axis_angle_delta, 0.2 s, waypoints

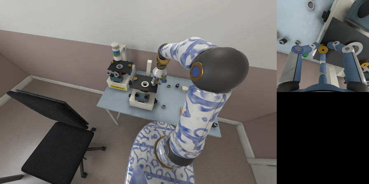R 475 112 189, 0 1 -100, 16 99 1, 29, tips 0 -21 147, 20 11 147, -20 11 147. Base. Camera 10 164 718, 55 11 -83, 19 -98 0

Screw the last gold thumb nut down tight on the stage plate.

position: 0.0 0.0 0.0; gripper: 2.0; thumb: 0.0 0.3 0.0; index: -0.4 -0.2 0.0; middle: 0.4 -0.2 0.0
base: 0.0 0.0 0.0
